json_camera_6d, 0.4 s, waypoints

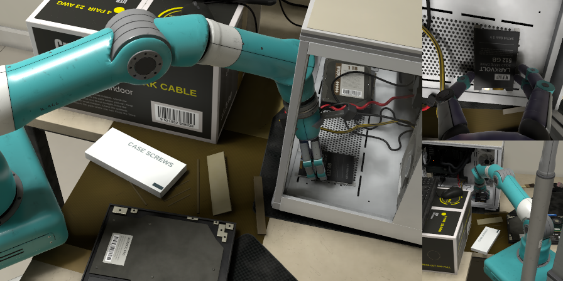R 200 33 1077, 31 72 62, -11 68 -73, 67, tips 0 -37 122, 10 47 123, -10 42 123. Camera 846, 2 -69 -72
{"arm": {"position": [0.200, 0.033, 1.077], "rotation": [0.943, -0.157, -0.293, -0.112, 0.679, -0.725], "gripper": 0.067, "thumb": [0.000, -0.037, 0.122], "index": [0.010, 0.047, 0.123], "middle": [-0.010, 0.042, 0.123]}}

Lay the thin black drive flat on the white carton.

{"arm": {"position": [0.185, 0.028, 1.077], "rotation": [0.943, -0.158, -0.292, -0.112, 0.678, -0.727], "gripper": 0.044, "thumb": [0.000, -0.029, 0.121], "index": [0.010, 0.047, 0.123], "middle": [-0.010, 0.034, 0.123]}}
